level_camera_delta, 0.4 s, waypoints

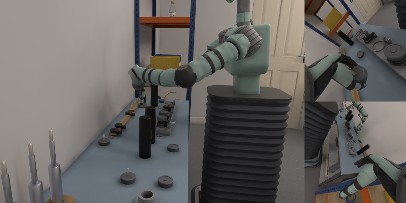R 391 234 1808, 0 100 0, -80 0 -60, 81, tips 13 -8 104, 18 84 106, 3 87 105. L -47 339 1241, 0 100 0, -10 0 -99, 43, tips 12 -10 104, 18 -65 105, 4 -66 105. Base. Camera 451, 0 25 97, 100 -1 0

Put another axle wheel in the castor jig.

R500500500500500500501t500501501i500503499m500500500 L557499592500487500485t501483497i499510499m500507498 B500500500
